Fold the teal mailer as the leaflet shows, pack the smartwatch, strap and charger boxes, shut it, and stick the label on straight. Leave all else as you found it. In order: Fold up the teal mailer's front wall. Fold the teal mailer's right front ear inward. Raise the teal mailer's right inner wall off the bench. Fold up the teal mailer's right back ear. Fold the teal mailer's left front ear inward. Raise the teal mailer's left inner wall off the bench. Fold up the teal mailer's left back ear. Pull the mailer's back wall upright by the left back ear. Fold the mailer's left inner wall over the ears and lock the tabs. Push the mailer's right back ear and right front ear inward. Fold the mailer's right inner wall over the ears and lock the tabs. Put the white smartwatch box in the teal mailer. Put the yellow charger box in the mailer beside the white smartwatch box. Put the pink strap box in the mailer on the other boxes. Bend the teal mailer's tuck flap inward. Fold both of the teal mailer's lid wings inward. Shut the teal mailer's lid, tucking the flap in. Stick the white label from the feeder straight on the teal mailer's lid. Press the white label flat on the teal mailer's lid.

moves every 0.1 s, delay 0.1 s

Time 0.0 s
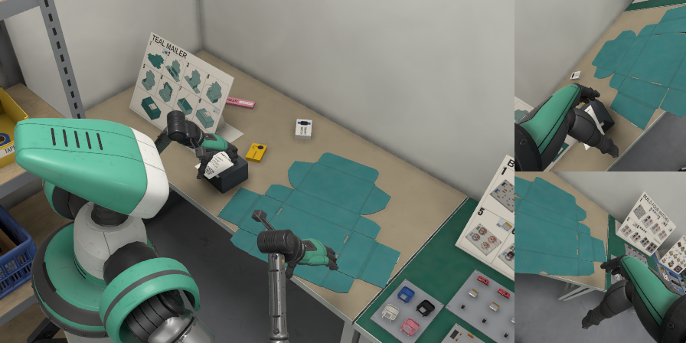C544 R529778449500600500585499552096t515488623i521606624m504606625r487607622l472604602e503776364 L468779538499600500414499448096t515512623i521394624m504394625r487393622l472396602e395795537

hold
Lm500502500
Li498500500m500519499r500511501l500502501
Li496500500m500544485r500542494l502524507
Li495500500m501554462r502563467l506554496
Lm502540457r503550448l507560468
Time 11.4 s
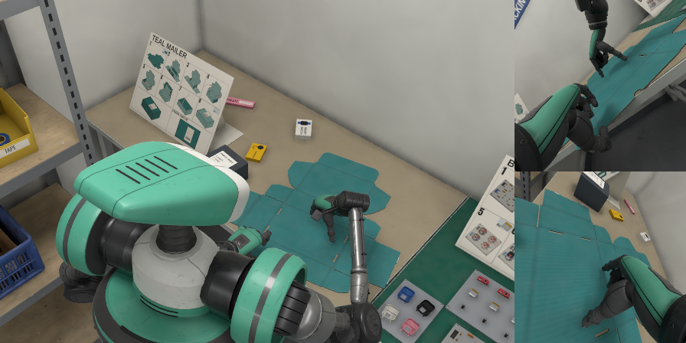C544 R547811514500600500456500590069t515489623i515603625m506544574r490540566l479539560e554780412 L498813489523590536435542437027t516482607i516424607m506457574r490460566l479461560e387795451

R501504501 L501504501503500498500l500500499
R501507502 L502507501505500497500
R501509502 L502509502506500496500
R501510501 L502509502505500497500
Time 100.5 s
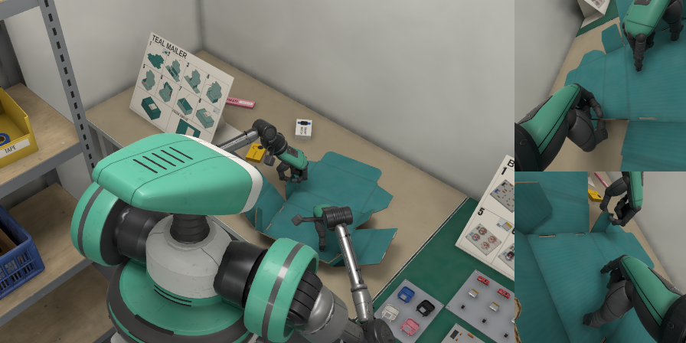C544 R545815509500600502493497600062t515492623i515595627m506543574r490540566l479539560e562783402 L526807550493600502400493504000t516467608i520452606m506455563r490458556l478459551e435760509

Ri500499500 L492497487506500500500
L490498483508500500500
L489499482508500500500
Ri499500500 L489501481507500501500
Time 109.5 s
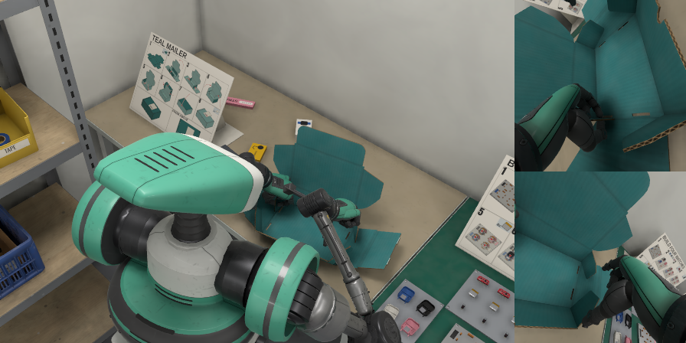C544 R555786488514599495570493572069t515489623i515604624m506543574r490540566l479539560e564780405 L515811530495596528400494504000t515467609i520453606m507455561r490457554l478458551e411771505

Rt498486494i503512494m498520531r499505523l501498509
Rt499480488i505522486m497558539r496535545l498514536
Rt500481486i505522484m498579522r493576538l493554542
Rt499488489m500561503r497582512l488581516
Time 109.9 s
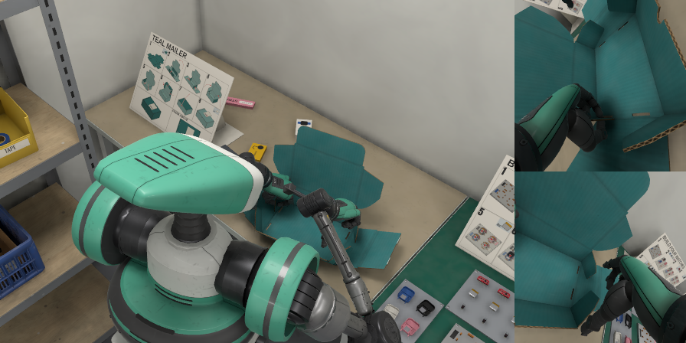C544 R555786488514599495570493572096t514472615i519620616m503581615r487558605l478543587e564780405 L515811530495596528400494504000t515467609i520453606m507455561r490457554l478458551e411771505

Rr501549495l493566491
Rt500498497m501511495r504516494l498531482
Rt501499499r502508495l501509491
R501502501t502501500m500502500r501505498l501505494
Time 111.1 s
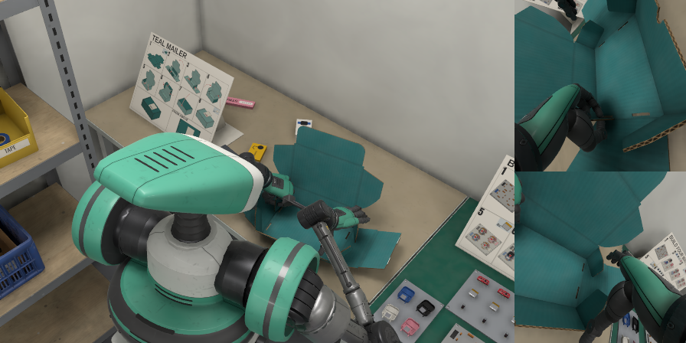C544 R555795488517599497567491574096t515466608i521628609m504629610r488629606l470622587e564781398 L515811530495596528400494504000t515467609i520453606m507455561r490457554l478458551e411771505

R500503501
hold
hold
R500502501501500500500
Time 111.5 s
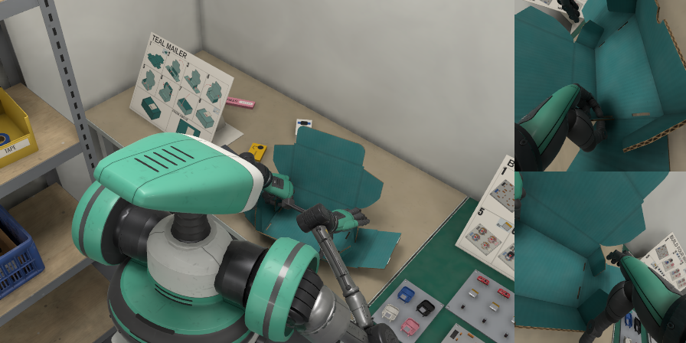C544 R555797488517598498567490574096t515465608i521628609m504628610r488629606l470622587e563781398 L515811530495596528400494504000t515467609i520453606m507455561r490457554l478458551e411771505

R500505501502500499500
R500508501503500498500
R500511501503500497500
R501512502503500497500
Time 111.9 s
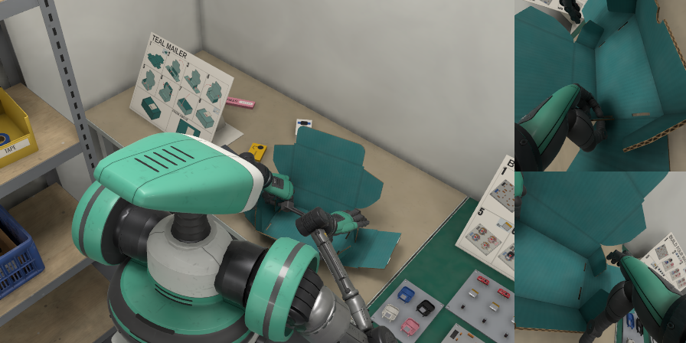C544 R556799489520598502566486573096t515465608i521628609m504628610r488629606l470622587e563781395 L515811530495596528400494504000t515467609i520453606m507455561r490457554l478458551e411771505

R502510503502500497500
R503507506501500499500
R504504508500500501500
R504503509498500502500
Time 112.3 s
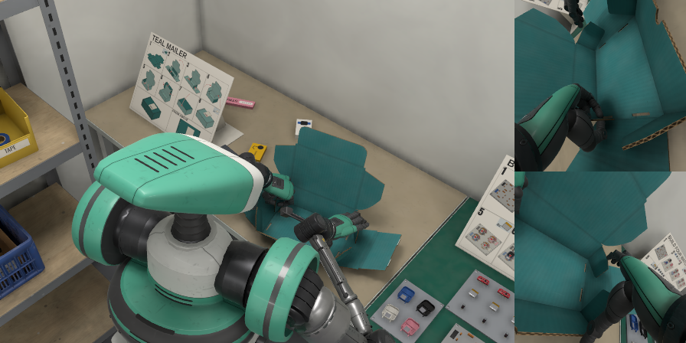C544 R557802490521598503566483573096t514465607i521628609m504628610r488629606l470622587e563782394 L515811530495596528400493505000t515467609i520453606m507455561r490456555l478458551e412771505

R503503507496500503500e502499509
R502505505495500504500t502501501
R501506503496500504500
R501507502497500503500t503502501
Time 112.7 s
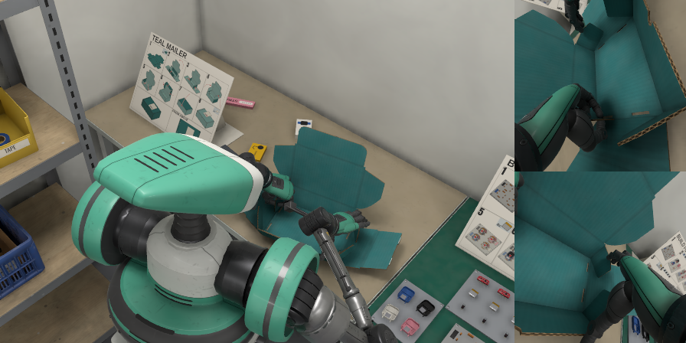C544 R557803492516599498567491574096t514464607i521628609m503629609r488629606l470622587e563781398 L515811530495596528400493505000t515467609i520453606m507455561r490456555l478458551e412771505

R500508501497500502500
R500509501
R500509502497500502500m504498502
Rt503503503m504497503
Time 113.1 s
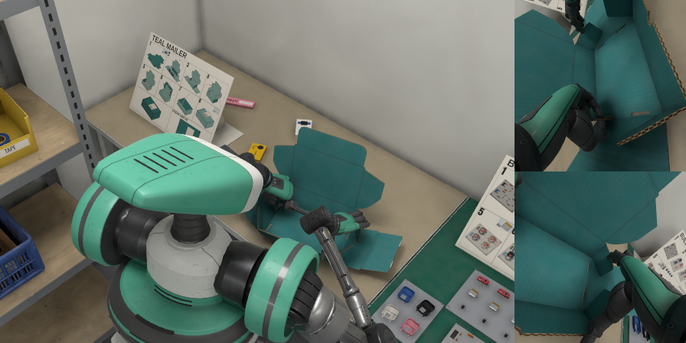C544 R557803492515599496567492574096t514464606i521628609m501631607r488629606l470622587e563782398 L514811530495596528400493505000t515467609i520453606m507455561r490456555l478458551e412771505

Rm505496504
hold
Rt504504504m506495505
Rm507494505
Rt504505503 Lt506490495i501507497
Rt504505503m508493505 Lt500500499i500501500m500500501r500500501
Rt504505504m508493505 Lt500501499i500499500m500500501r500500501
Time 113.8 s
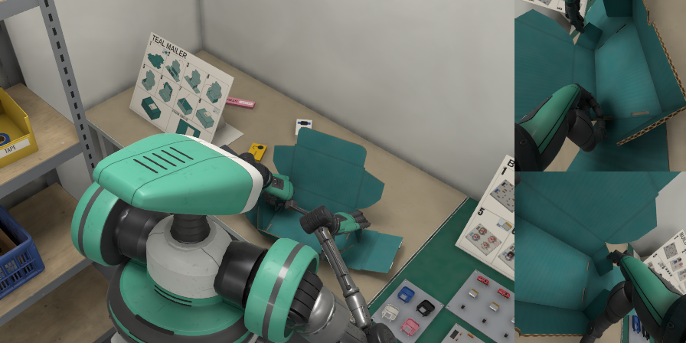C544 R557803492515599497567492573096t514464607i521628609m501631608r488629606l470622587e563782398 L514811530495596528400493505000t515467609i520453606m507455562r490456555l478458551e411771505

Rt504505504m509493505 Lt501502499i500498500m500499500r500500501
Rm509493505 Lt501502499m500500499r500500501
Rt504505504 Lt501502499i499497501m500500499r500500501
Rt504506504m509493504 Lt502506499i498488501m500502504r500501502l501502502
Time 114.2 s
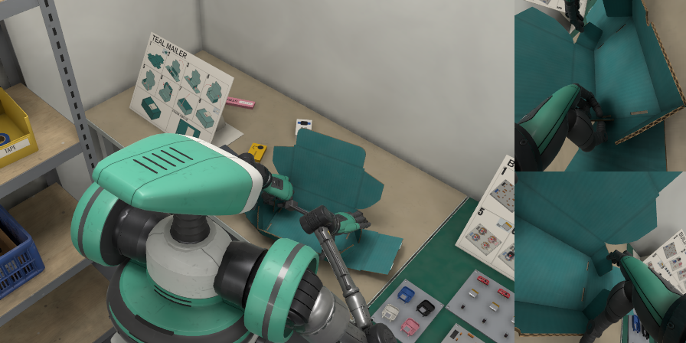C544 R558803491516599497568492573096t515464607i521628609m502629610r488629606l470622587e563782398 L514811530495596528400493504004t514471609i520451607m507454561r490456555l478458551e411771504

Rm509493504 Lt503510498i498482501m500500507r500503507l500501503
Rm509494504 Lt502516497i497480501m499501509r499503511l501502506
Rm509494504 Lt500516501i498483500m499501507r499501509l500500504
Rt505505504 Lt499511503m500501505r499501508l500500502
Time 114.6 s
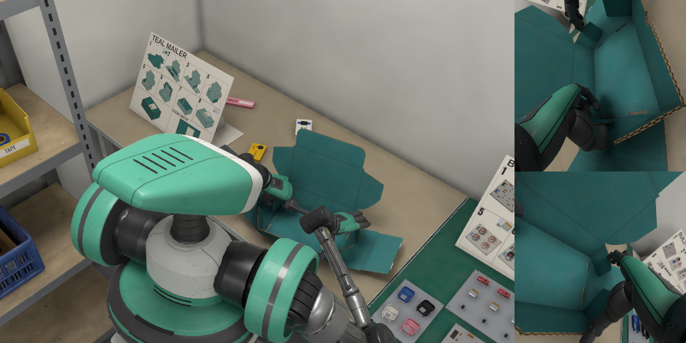C544 R557803491516599497568492573096t515466608i521628609m504628610r488629606l470622587e563782398 L514811529494596527400493504026t516484607i517431608m506456570r490459561l478460556e411771504

Rm508494504 Lt499501501m500500503r500500508l500500502
Rm507494504 Lt500494498i500499500m500500502r500501503
Lt501492497r500500499
Lr500500498l501500501
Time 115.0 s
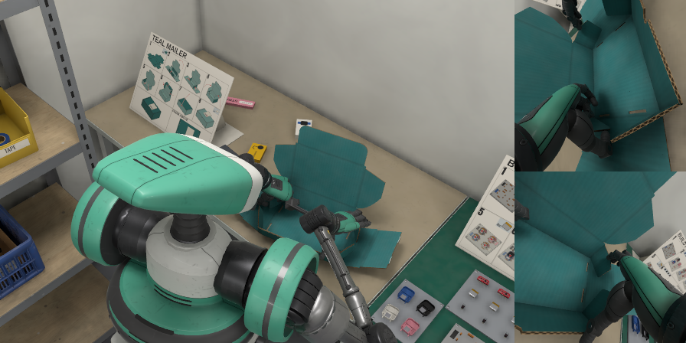C544 R557803492516599497567491573096t515466608i521628609m506630609r488629606l470622587e563782398 L514812530494596527400493504032t516487608i516423607m506457574r490460569l478460558e411771504

Rm506493505 Lr500500498
L501500502
Rm505492505 L501497502l500501501
L501490502
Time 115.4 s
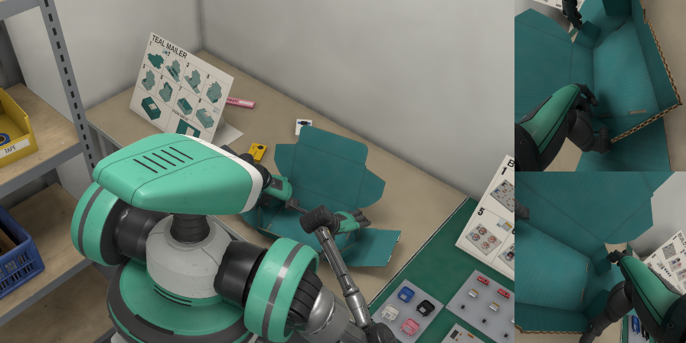C544 R557803492516599497567491573096t515466608i521628609m505631609r488629606l470623586e563782398 L513812530494596526400493504028t516483607i516424607m506457574r490460567l479460559e411771504

Rm505491505 L501483501
Rm504490505 L501477501
Rt505504503 L501474501
L499473503499499500500
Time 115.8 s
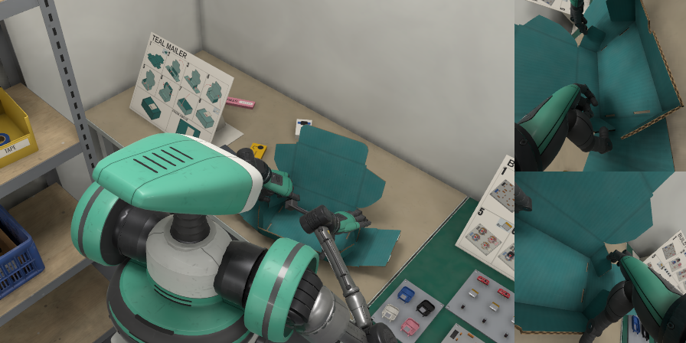C544 R558803492516599497567491574096t515465608i521628609m505630609r488629606l470623586e563782398 L513804530494596527400493504028t516483607i516424607m506457574r490460567l478461559e412769506

Rm504490506 L496473503498499499500
Rm504489506 L488475505495499496500
Rt504504503 L476477507491498493500
Rm503489506 L465479510488498490500e459493497
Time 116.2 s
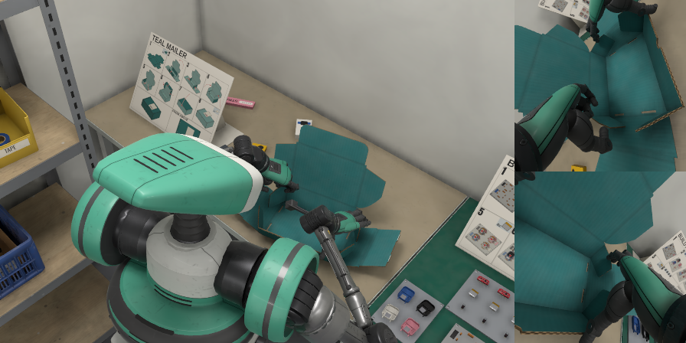C544 R558803492516599498567491574096t515465608i521628609m505630609r488629606l470623586e563782398 L510794530498597523400497503028t516483607i516424607m506457574r490460567l478461559e406766507

L459480511486497489500
Rm503489507 L457481512485497488500
L457482512484497488500
Rm504488507 L457482512484497488500
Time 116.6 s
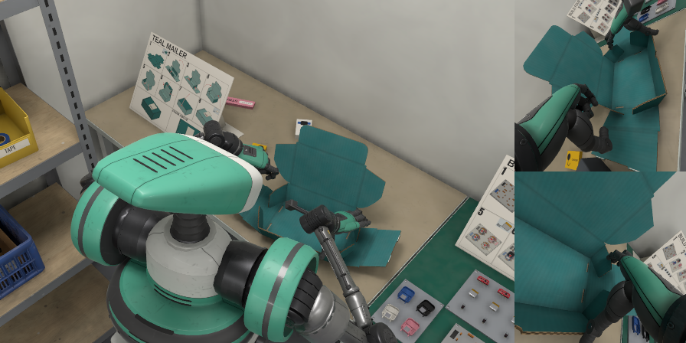C544 R557803492516599498567491574096t515465607i521628609m504630609r488629606l470623586e563782398 L494785533512599505401513498028t516483607i516424607m506457574r490460567l478461559e388763503

L458482512484497488500
L463485510487497490500
L472489508490498492500
L484494506494499495500
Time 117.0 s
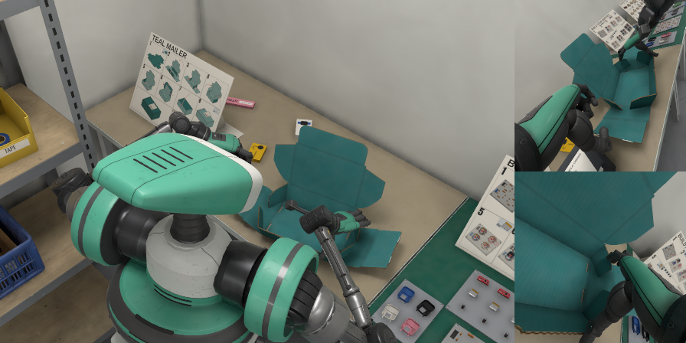C544 R557803492516599498567491574096t515465607i521628609m504629610r488629606l470623586e563782398 L478777536529595487404528490028t516483607i516424607m506457574r490460567l478461559e375760497

hold
hold
L501501502499500501500
L501501502
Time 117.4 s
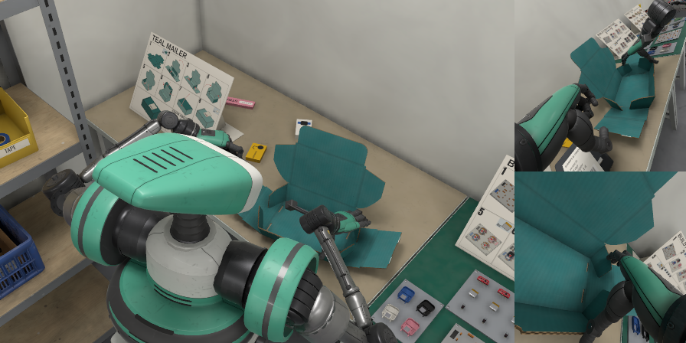C544 R558803492516599498567491574096t515465607i521628609m504629610r488629606l470623586e563782398 L476777537531594484405529489028t516483607i516424607m506457574r490460567l478461559e374760497

hold
Rt505504503
hold
L502502502
Rt504504502
hold
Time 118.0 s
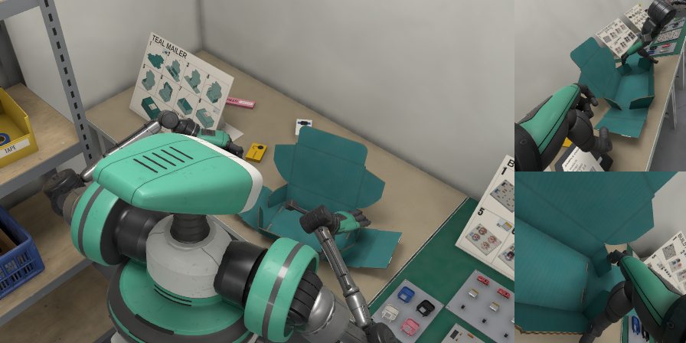C544 R558803492516599498567491574096t515465607i521628609m504629610r488629606l470623586e563782398 L476777537530594484405529489028t516483607i516424607m506457574r490460567l478461559e374760497

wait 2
Lt501501504i500497506m500500505
Lt503508512i500488514m499497520r500502511l501502505
Rt504503502 Lt499518516i502478516m498477542r499492537l501499526
Lt498524512i504476509m498445544r496456553l497476546
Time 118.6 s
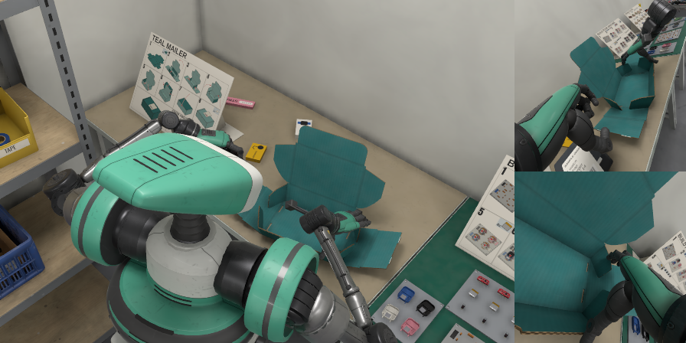C544 R558803492516599498567491574096t515465607i521628609m504629610r488629606l470623586e563782398 L476777537530594484405529489038t518488616i516414619m505456589r490462574l479463563e374760497

Lt498519504i505486502m499448527r498439541l492440537
Rt504502502 Lt499510500i503495499m500466507r499450516l492439514
Rt504502501m504489505 Lt499505499m500483500l496465498
Lr500487498l500488496
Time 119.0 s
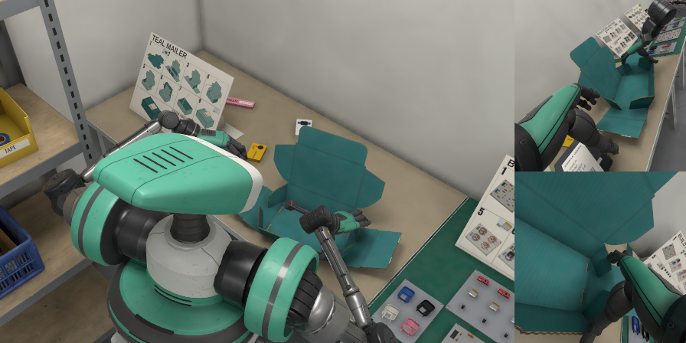C544 R558803492516599498567491574096t515465606i521628609m504629610r488629606l470623586e563782398 L476777537530594484405529489096t516511623i521398625m504401626r487403623l472404606e374760497

Rt504502501 Ll501496498
R499511500 L501502502t500495501i500502500m500507499r500503499l501500500
L500503502t500489502i500508500m500512500r500511499l500506503
Rt503501501m504492506 L498505501t500485501i500508499m500511500r500511499l500510504
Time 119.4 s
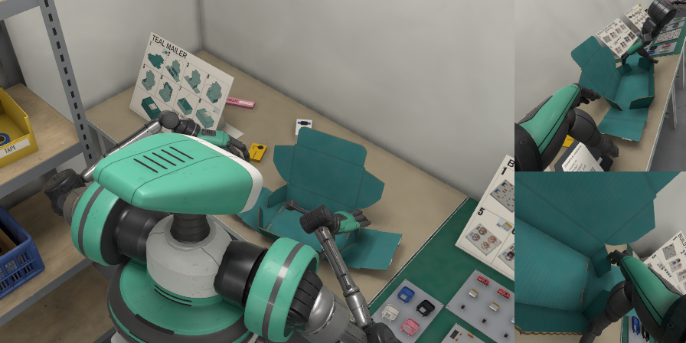C544 R558803492516599497567491574096t515465606i521628609m504627610r488629606l470623586e563782398 L476777537530594484405529489094t515509624i520402626m504398625r487399622l472400604e374760497

L497506501t500487500i501506498m500512500r500511500l500510504
Rt503501500m504492505 L496508501t500490500i501507499m500512500r500513500l501509502
Rm505492505 L495509501t500489500i500511500m500512500r500513500l500508501
Rm505492505 L494510501t500496500i500503500m500500499r500504500l500504500
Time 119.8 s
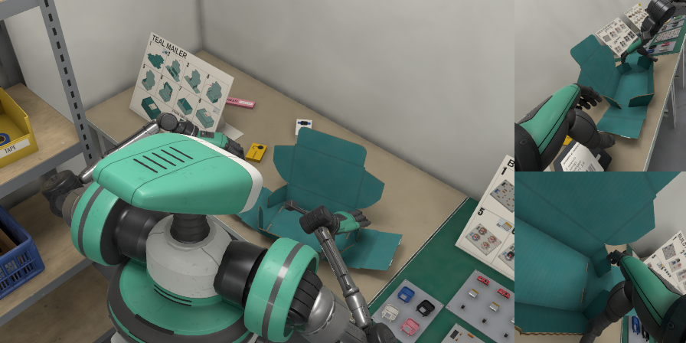C544 R558803492516599498567491574096t515464606i521628609m504627610r488629606l470623586e563782398 L474779536530594484405529489065t515493625i521412625m504414625r487415621l473413609e372760495

Rm505493505 L494511501t501486499i500507500m500501499r500502500l500503500
Rt503501500 L495510502t500499500i500504500m500505500r500502500l500503500
Rm505493504 L495509502t500498500i500505500m500505501r500503500l500503500
Rt503500500m505493504 L496508502m500504500
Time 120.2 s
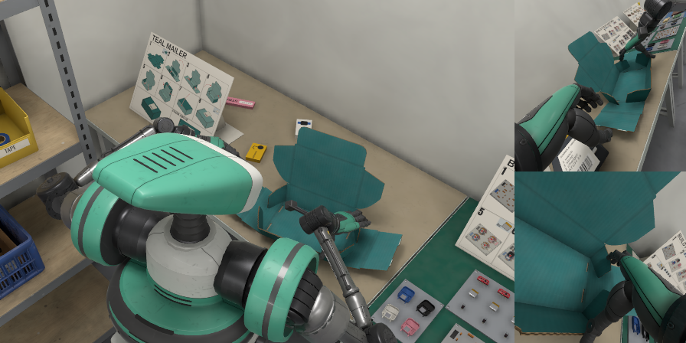C544 R557803492516599498567490574096t515465606i521628609m504628610r488629606l470623586e563782398 L472783536530594484405529488050t516484624i521420625m504419625r487420621l472418609e370760493

L498507501t500489499i500505500m500501500
Rm505494504 L499504501t499500500i500501500m500501500
Rt502500500 Lt500502500
Lt500505500
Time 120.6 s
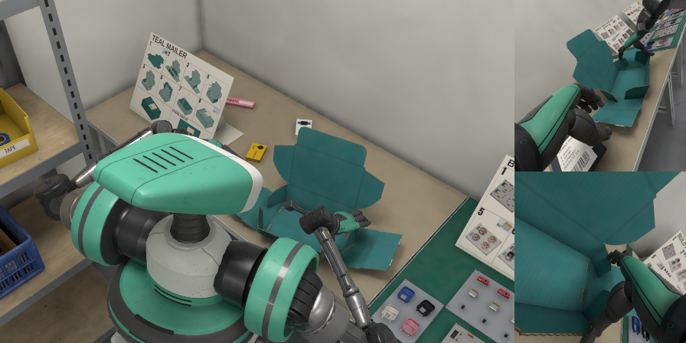C544 R558803492517599498567490574096t515464605i521628609m504628610r488629606l470623586e563782398 L470785536530594484405529489044t515481624i521423625m504421625r487421622l472419609e369760492

Rt502501500
Rm505494505
L502501502
L506503501499497501500
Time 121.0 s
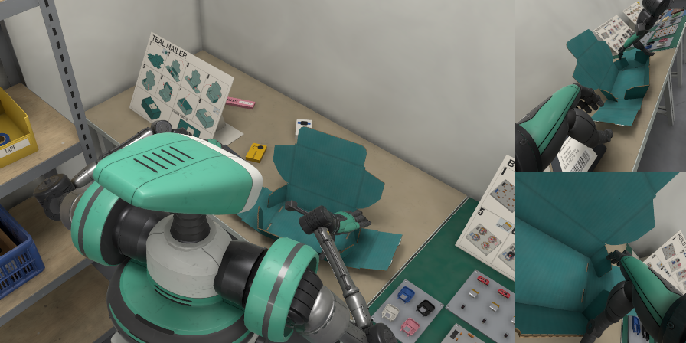C544 R558803492517599498567490573096t514464605i521628609m504629610r488629606l470623586e563782398 L470785536530594484405529489048t515484624i521422625m504421625r487421622l472419609e369760492

L511504501498494503500
Rm506492505 L519506500497489506500
L526508500497486509500
L530510499496483510500
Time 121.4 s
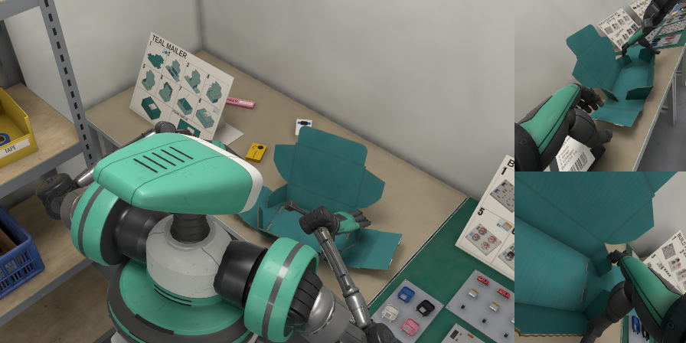C544 R558803492517599498567490573096t514464605i521628609m503630610r488629606l470623586e563782398 L475786536527595484405523478048t515485624i521422625m504421625r487421622l472419609e373760495

L531510500496482510500
Rm506491505 L531510499497482510500
L530511500497483510500
L526514500497486508500
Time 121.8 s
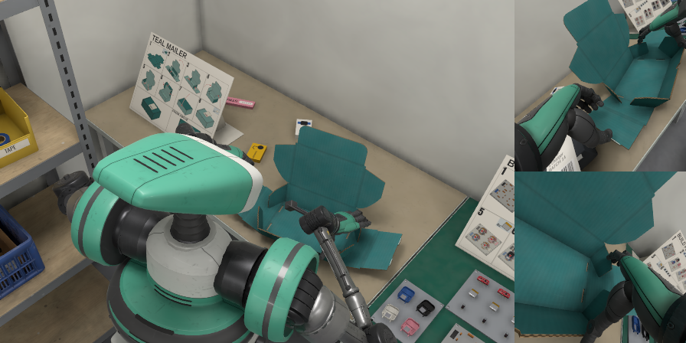C544 R558803492517599498567490573096t514464605i521628609m504630609r488629606l470623586e563782398 L487790535517597485411508455048t515485624i521422625m504421625r487421622l472419609e384764500

Rm506490505 L520519500498490506500
Rt503501501 L513525499499494504500
L508529499
Rm506490505 L508527498
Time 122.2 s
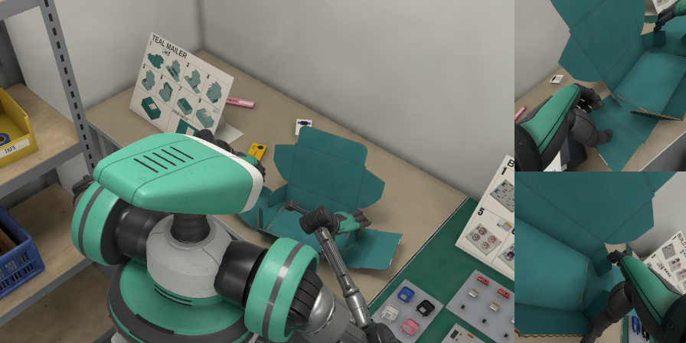C544 R558803492517599498567490573096t515463605i521628609m504630609r488629606l470623586e563782398 L493798534511598484417500444048t515485624i521422625m504421625r487421622l472419609e390768501

L511520496
Rm506490505 L517513493
Rm506490505 L520507491
L521503490
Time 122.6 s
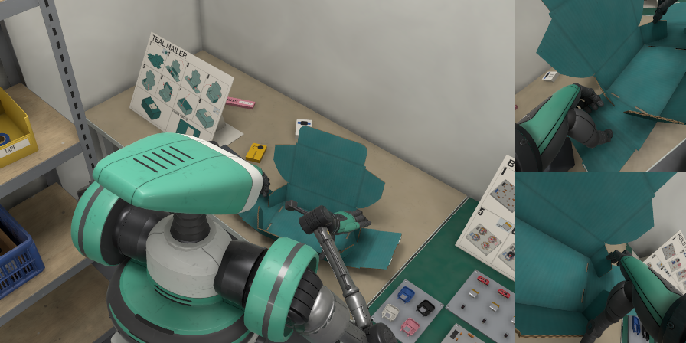C544 R558803492517599498567490573096t515463605i521628609m504629609r488629606l470623586e563782398 L498805532511598484417500444048t515485624i521422625m504421625r487421622l472419609e395772500

Rt503502501m506490505 L520501491
L518500493
L516500493
Rt502502501 L511499496i500499500
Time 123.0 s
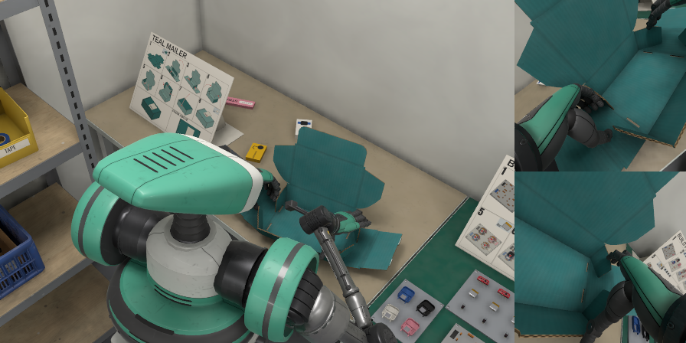C544 R558803492517599498567490573096t515464605i521628609m505628609r488629606l470623586e563782398 L505805528511598484417500444048t515485624i521422625m504421625r487421622l472419609e400773500

L505497499
Rm505492506 L499492503
Rm505493506 L495487504
L493481506
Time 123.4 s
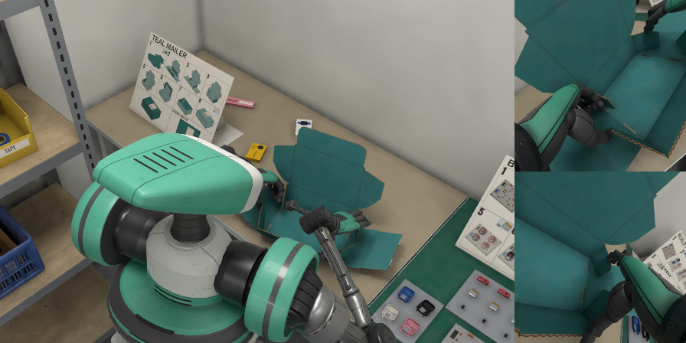C544 R558803492516599498567490573096t515464606i521628609m504627610r488629606l470623586e563782398 L507803527511598484417500444048t515484624i521422625m504421625r487421622l472419609e401773501

Rm505493505 L492478506i500499500
Rm505493505 L490475507500501499500
L486476507500503498500
L476481509501507495500
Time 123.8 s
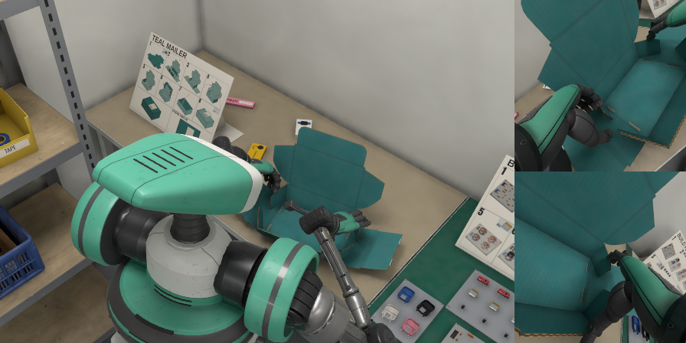C544 R558803492517599498567490573096t515464606i521628609m504628610r488629606l470623586e563782398 L502792529512598484417502445048t515484624i521421625m504421625r487421622l472419609e397769503

Rm505493505 L468486510501511492500
L461490510502514489500
L458492510502516488500
Rt502501500m505493504 L457493511502516488500
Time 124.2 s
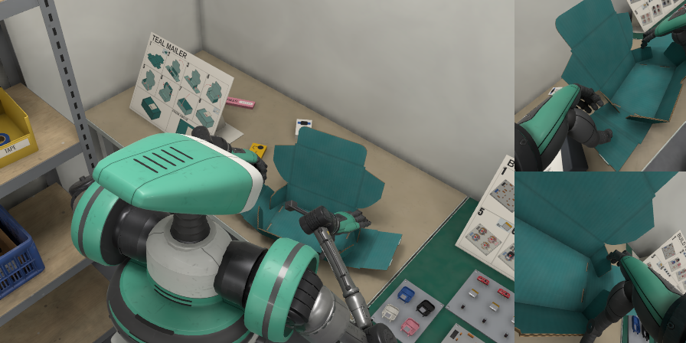C544 R558803492517599498567490573096t515464606i521628609m504629610r488629606l470623586e563782398 L490788532521597485410513458048t515484624i521421625m504421625r487421622l472419609e380765498

Rm505492504 L458493512502516488500
L460497512502514488500
L464504511502512490500
Rt503500500 L473512510501508494500e488498489
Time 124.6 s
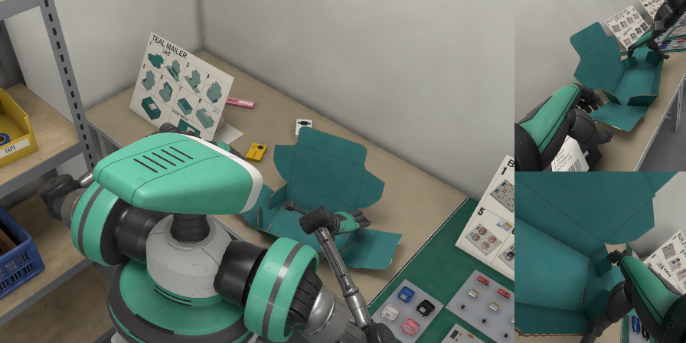C544 R558803492516599498567491573096t514464606i521628609m504629609r488629606l470623586e563782398 L473785535534593483407530478048t515484624i521421625m504421625r487421622l472419609e368760491

L484516508500505497500e495501494
Rm505492505 L493513505
hold
hold
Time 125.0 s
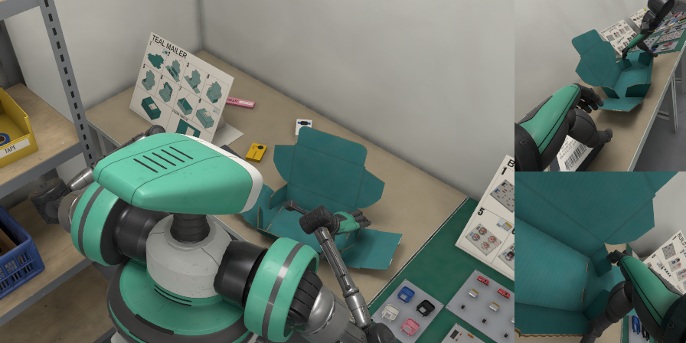C544 R558803492517599498567490573096t515463605i521628609m504629609r488629606l470623586e563782398 L467789537537591481407534484048t515484624i521421625m504421625r487421622l472419609e367761489

hold
L500505500499500500500
L499509498499500499500
L497515496498500498500
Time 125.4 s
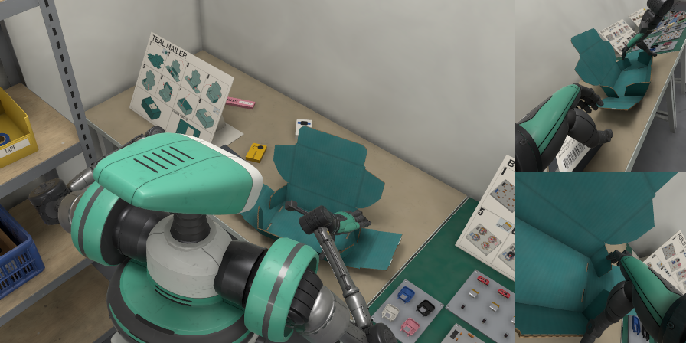C544 R558803492517599498567490573096t515463605i521628609m504629609r488629606l470623586e563782398 L467791537537591481408534484048t515484624i521421625m504421625r487421622l472419609e366761488

Rt502501501 L496519494498500498500
L495522493498500498500
Rm505491506 L496522492498500497500
L499519493
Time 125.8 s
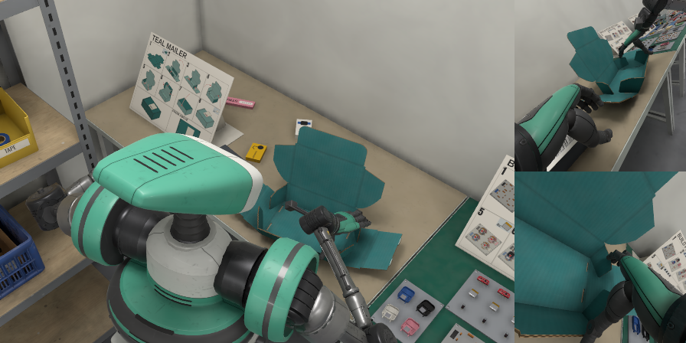C544 R558803492517599498567490573096t515463605i521628609m504629609r488629606l470623586e563782398 L465798533541589478409538483048t515484624i521421625m504421625r487421622l472419609e365763484

Rt502502501 L502515493
L508509494500500501500
L512504494501501502500
L514496496502501503500
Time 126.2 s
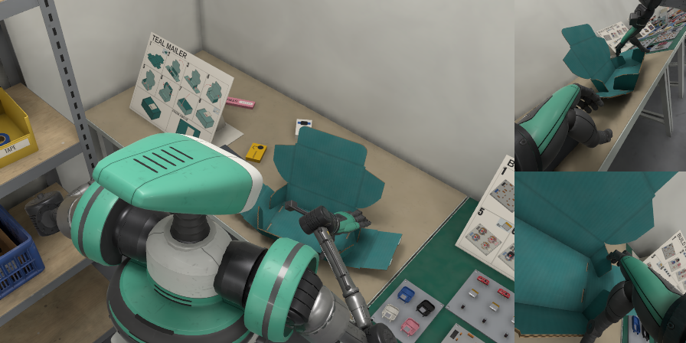C544 R558803492517599498567490573096t514464605i521628609m504629610r488629606l470623586e563782398 L467802530541589478409538483048t515484624i521421625m504421625r487421622l472419609e365765483

L515492496503502505500
L516490495504503506500
L517490494504503506500
Rt503501501m505489505 L519490493504504506500i501495501
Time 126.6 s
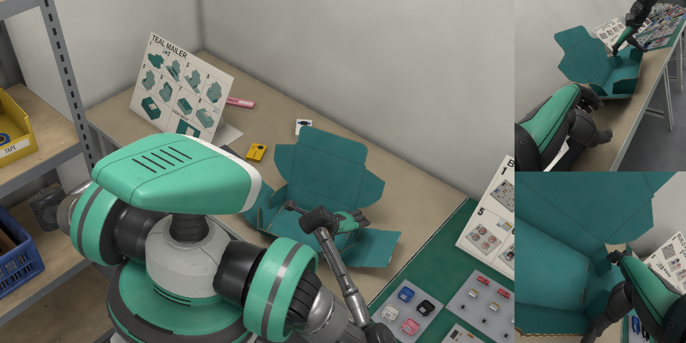C544 R557803492517599498567490573096t514464606i521628609m504630610r488629606l470623586e563782398 L471797529535592482406533488046t515484624i520425625m504422625r487421622l472419609e367763487

L521490493504505506500i501495501
L524489493504507504500i501495501
L525489494503508503500i500496500
L527489493503508502500i500497500
